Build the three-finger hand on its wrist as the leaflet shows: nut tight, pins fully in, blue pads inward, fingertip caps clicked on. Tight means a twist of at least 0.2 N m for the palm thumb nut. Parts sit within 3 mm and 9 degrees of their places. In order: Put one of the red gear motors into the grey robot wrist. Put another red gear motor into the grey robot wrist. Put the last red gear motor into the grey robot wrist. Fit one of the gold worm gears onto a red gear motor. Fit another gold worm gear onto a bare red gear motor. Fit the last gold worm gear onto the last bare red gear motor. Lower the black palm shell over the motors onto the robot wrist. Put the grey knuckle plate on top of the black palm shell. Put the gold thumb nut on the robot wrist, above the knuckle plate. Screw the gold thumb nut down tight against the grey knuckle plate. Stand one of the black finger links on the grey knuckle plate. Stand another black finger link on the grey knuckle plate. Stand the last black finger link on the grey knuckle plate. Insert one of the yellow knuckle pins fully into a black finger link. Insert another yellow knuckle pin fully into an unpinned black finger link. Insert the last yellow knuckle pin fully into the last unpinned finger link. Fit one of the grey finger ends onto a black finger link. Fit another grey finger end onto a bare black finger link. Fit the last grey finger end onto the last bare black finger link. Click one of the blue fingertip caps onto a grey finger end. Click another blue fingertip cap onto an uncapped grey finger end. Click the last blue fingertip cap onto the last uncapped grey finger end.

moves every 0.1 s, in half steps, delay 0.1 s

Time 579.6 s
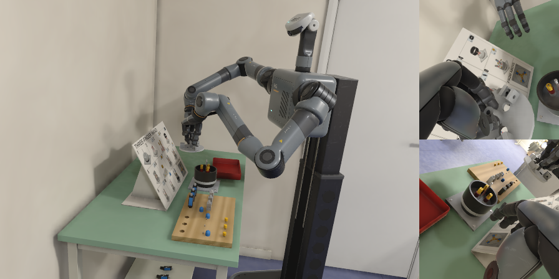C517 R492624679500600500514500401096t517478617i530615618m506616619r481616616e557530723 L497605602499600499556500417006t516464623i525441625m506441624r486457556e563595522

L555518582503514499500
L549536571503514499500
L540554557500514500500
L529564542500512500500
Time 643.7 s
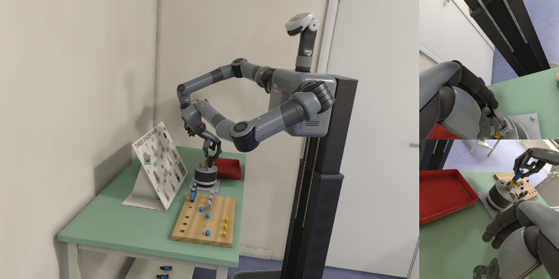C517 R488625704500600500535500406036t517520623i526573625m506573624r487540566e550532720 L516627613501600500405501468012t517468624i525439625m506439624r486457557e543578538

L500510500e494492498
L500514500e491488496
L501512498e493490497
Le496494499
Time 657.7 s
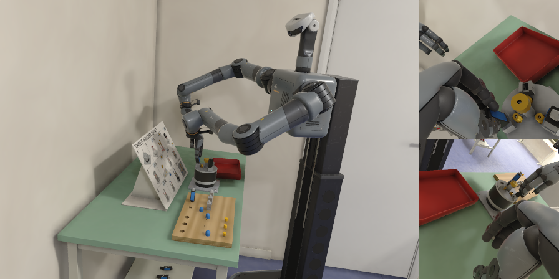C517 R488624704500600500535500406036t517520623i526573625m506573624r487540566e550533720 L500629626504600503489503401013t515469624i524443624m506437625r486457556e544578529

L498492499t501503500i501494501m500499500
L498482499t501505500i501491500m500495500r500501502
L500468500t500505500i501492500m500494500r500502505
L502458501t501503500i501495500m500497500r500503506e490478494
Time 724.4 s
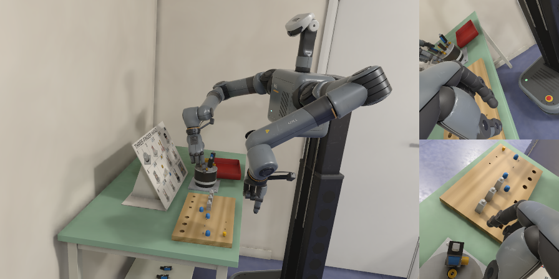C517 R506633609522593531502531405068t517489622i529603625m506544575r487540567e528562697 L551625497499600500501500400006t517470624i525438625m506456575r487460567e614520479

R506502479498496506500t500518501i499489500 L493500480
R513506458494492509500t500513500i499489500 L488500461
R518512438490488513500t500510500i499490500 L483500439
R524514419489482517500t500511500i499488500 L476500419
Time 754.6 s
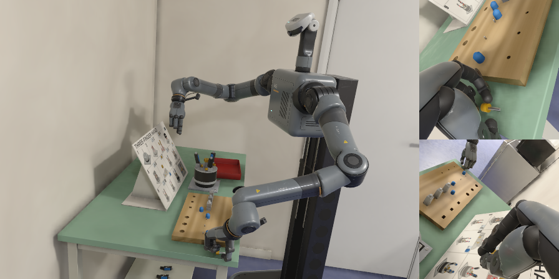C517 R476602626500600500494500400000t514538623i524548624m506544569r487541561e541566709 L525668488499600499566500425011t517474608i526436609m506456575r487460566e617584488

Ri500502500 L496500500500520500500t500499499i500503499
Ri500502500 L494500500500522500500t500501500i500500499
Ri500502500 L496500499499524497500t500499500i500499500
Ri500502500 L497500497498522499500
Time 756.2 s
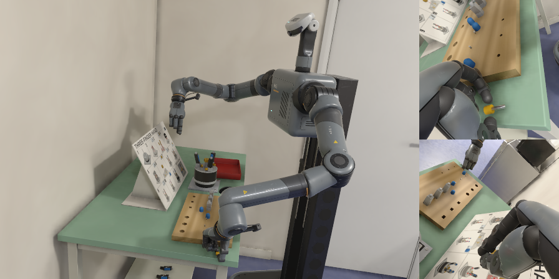C517 R476602626500600500494500400000t514538623i524548624m506544569r487541561e541566708 L523668487499600499540500408009t518472608i526436609m506456575r487460566e607585488

Ri500502500
Ri500502500 L500500500
Ri500502500
Ri500502500
Ri500502500
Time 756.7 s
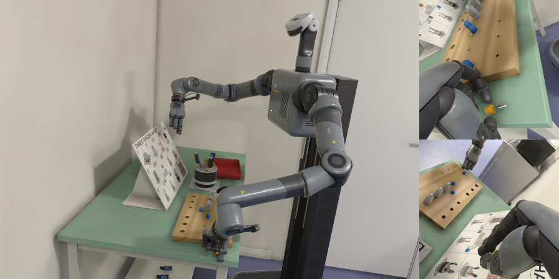C517 R476602626500600500494500400000t514538623i524548624m506544569r487541561e541566709 L523668488499600499537500407009t518472608i526436609m506456575r487460566e606585488

Ri500502500
Ri500502500 Lt500496500i500504500
Ri500502500 Li500505500
Ri500502500 Lt500496500i500505500
Ri500502500 Li500505500
Ri500502500 Li500505500
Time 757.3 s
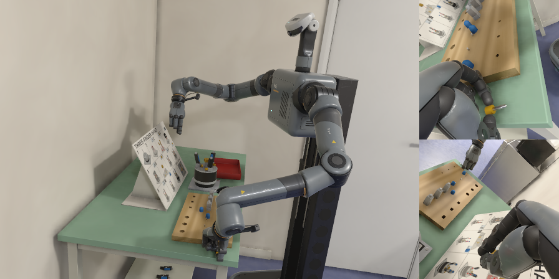C517 R476602626500600500494500400000t514538623i524548624m506544569r487541561e541566709 L523668488499600499537500407003t518468608i525441609m506456575r487460566e606585488

Ri500502500 Lt500498500i500505500
Ri500502500 Lt500500499i500501499
Ri500502500 Lt500498498i500502498m500500497r500500498
Ri500502500 Lr500500497
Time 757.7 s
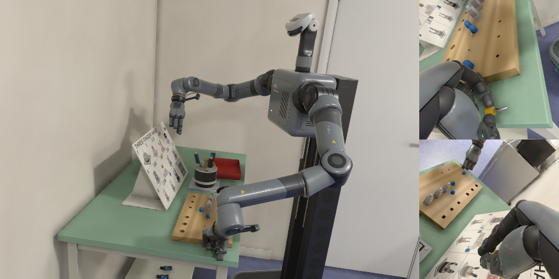C517 R476602626500600500494500400000t514538623i524548624m506544569r487541561e541566709 L523668488499600499537500407001t517468608i525444609m506456575r487460566e606585488

Ri500502500 Lt501496498i500504498m500500497
Ri500502500 Lt501496499m500500497r500500497
Ri500502500 Lm500500497r500500497
Ri500502500 Lm500500497
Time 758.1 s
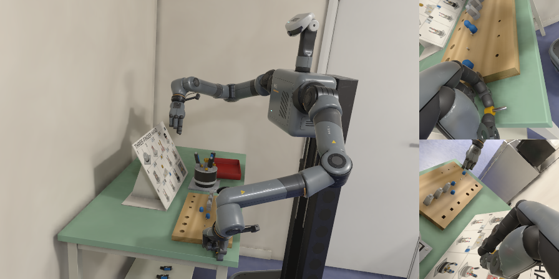C517 R476602626500600500494500400000t514538623i524548624m506544569r487541561e541566709 L523668487499600499537500407000t517467607i525444608m506456570r487460563e606585488

Ri500502500 Lm500500497r500500497
Ri500502500 L500496500m500500497r500499498
Ri500502500 L500490500
Ri500502500 L500484500
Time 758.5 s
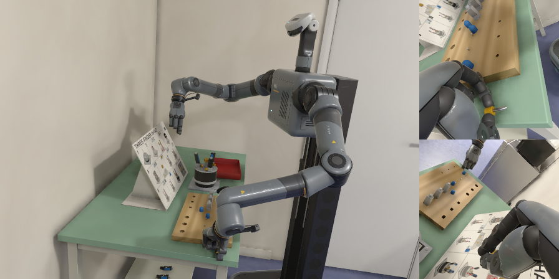C517 R476602626500600500494500400000t514538623i524548624m506544569r487541561e541566709 L523667488499600499537500407000t517467607i525444608m506456567r487459559e606584488

Ri500502500 L502482501m500499499r500499499
Ri500502500 L501482503
Ri500502500 L501482503
Ri500502500 L500482504
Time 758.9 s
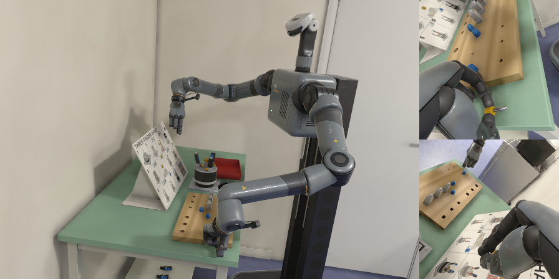C517 R476602626500600500494500400000t514538623i524548624m506544569r487541561e541566708 L523663488499600499537500407001t517467607i525444608m506455565r487458558e608583487

Ri500502500 L501482507
Ri500502500 L501484509
Ri500502500 L501488507
Ri500502500 L500494504
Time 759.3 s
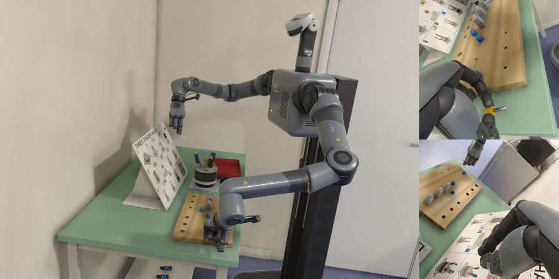C517 R476602626500600500494500400000t514538623i524548624m506544569r487541561e541566708 L523660489499600499537500407001t517467607i525444608m506455565r487458558e609581486

Ri500502500
Ri500502500
Ri500502500
Ri500502500
Ri500502500
Ri500502500 L499496502
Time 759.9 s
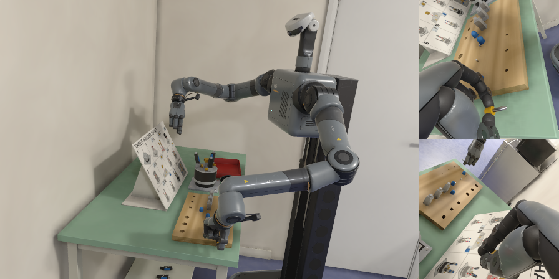C517 R476602626500600500494500400000t514538623i524548624m506544569r487541561e541566709 L523659490499600499537500407001t517467607i525444608m506455565r487458558e609581486

Ri500502500 L497486507
Ri500502500 L493478517
Ri500502500 L486472535
Ri500502500 L476472555
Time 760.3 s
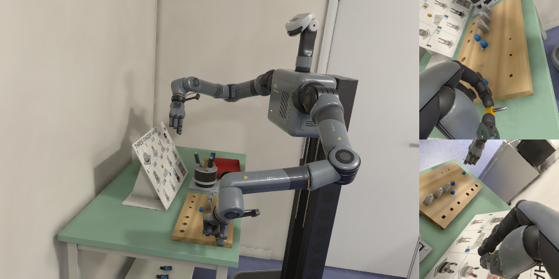C517 R476602626500600500494500400000t514538623i524548624m506544569r487541561e541566709 L521655494499600499537500407001t517467607i525444608m506455565r487458558e610580486

Ri500502500 L468476575
Ri500502500 L460484589
Ri500502500 L457492597
Ri500502500 L455496601e461520517
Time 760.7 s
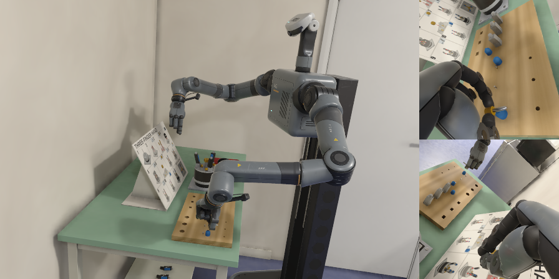C517 R476602626500600500494500400000t514538623i524548624m506544569r487541561e541566709 L513652511499600499537500407001t517467607i525444608m506455565r487458558e605584488

Ri500502500 L455498601500498500500e458522520
Ri500502500 L454500600e454526525
Ri500502500 L456500599
Ri500502500 L459504591
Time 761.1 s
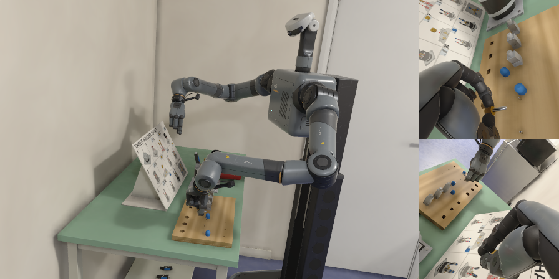C517 R476602626500600500494500400000t514538623i524548624m506544569r487541561e541566709 L503652533500600499538499407001t517467607i525444608m506455565r487458558e595589493

Ri500502500 L465516576
Ri500502500 L473528558
Ri500502500 L483534536
Ri500502500 L491532518
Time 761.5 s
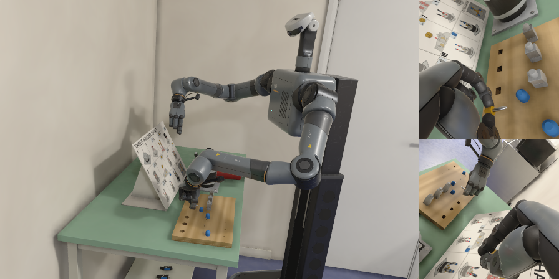C517 R476602626500600500494500400000t514538623i524548624m506544569r487541561e541566709 L497657546500600499538499407001t517467607i525444608m506455565r487458558e587593499

Ri500502500 L498526506
Ri500502500 L499516502
Ri500502500
Ri500502500
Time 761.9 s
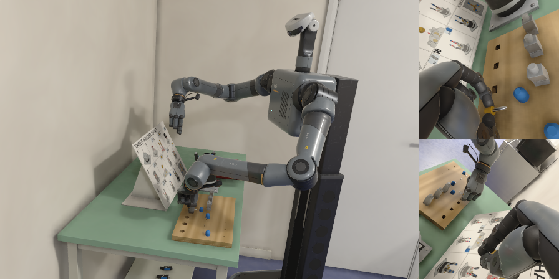C517 R476602626500600500494500400000t514538623i524548624m506544569r487541561e541566709 L496661547500600499538499407001t517467607i525444608m506455565r487458558e586595501

Ri500502500
Ri500502500
Ri500502500
Ri500502500
Ri500502500
Ri500502500 L501504498
Ri500502500 L501508498
Ri500502500 L502510501
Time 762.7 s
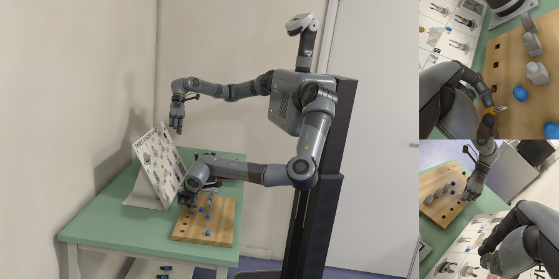C517 R476602626500600500494500400000t514538623i524548624m506544569r487541561e541566709 L496662547499600499538499407001t517467607i525444608m506455565r487458558e587595501

Ri500502500 L502508501500498500500
Ri500502500 L500504500
Ri500502500
Ri500502500
Ri500502500
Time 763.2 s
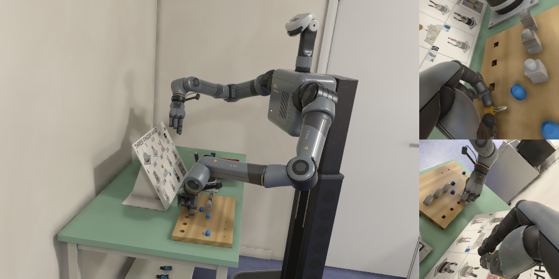C517 R476602626500600500494500400000t514538623i524548624m506544569r487541561e541566709 L496663547499600499538499408001t517467607i525444608m506455565r487458558e587595502

Ri500502500
Ri500502500
Ri500502500
Ri500502500 L500502500
Ri500502500
Ri500502500
Ri500502500
Ri500502500
Ri500502500
Ri500502500
Ri500502500
Ri500502500 Lt501498499i500502499
Ri500502500 Lt500499500i500501500
Ri500502500 Lt500501500i500499500
Ri500502500 Lt500502500i500498500
Ri500502500 Lt500502500i500497500
Ri500502500 Lt500503500i500497500
Ri500502500 Lt500507502i501491501m500501503r500501502
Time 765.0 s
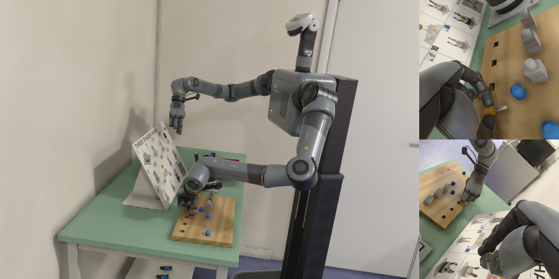C517 R476602626500600500494500400000t514538623i524548624m506544569r487541561e541566709 L496663547499600499538499408004t517469607i525442608m506455565r487458558e587595502

Ri500502500 Lt500508502i501490500m500501505r500501505
Ri500502500 Lt500506501i501491500m500500506r500501506
Ri500502500 Li500496500m500500506r500501505
Ri500502500 Lt500502500i500501501r500501504
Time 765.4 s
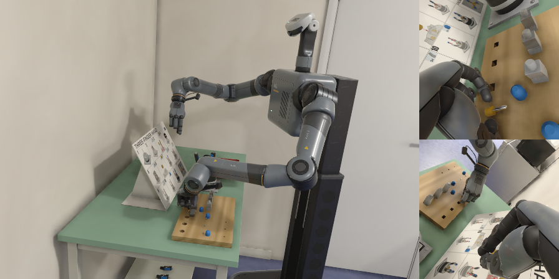C517 R477602626500600500494500400000t514538623i524548624m506544569r487541561e541566709 L496663547499600499538499408015t517475608i526432608m506456571r487459564e587595502

Ri500502500 Lm500500503r500500502
Ri500502500 Lt500498500
Ri500502500 Li500501499
Ri500502500 L501500498t501495499i500503499m500500497r500500497
Ri500502500 L500494500t500496499
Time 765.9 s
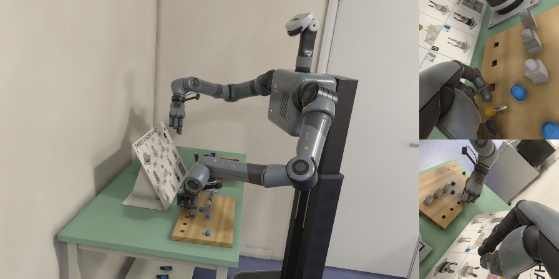C517 R476602626500600500494500400000t514538623i524548624m506544569r487541561e541566709 L496663547499600499538499408013t517474607i526434608m506456575r487460566e587595502

Ri500502500 L500486500t500497499m500500497r500500497
Ri500502500 L500476500t500498500i500502500m500500497r500500497
Ri500502500 L502468501t500502501i500498501m500500503r500500503
Ri500502500 L500464500r500500504
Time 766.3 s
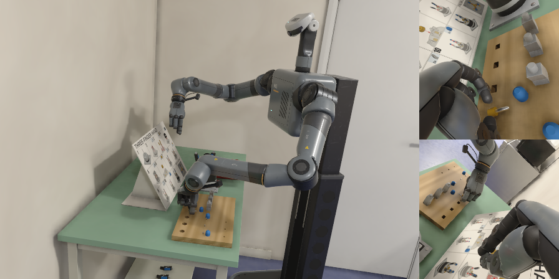C517 R476602626500600500494500400000t514538623i524548624m506544569r487541561e541566709 L496659547499600499538499408008t518471607i525437608m506456570r487460562e587594500

Ri500502500 L500468500
Ri500502500 L500478500
Ri500502500 L500488500
Ri500502500 L500494500
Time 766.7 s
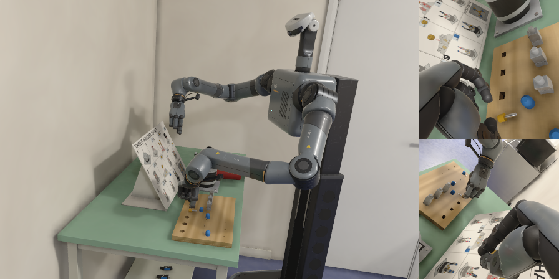C517 R476602626500600500494500400000t514538623i524548624m506544569r487541561e541566709 L496654547499600499539499408011t518473608i526434609m506456574r487460566e588593499

Ri500502500
Ri500502500
Ri500502500
Ri500502500
Ri500502500
Rt501502499i501504500
Rt500494501i501516504
Rt499478503i503531505m500500502r500500502
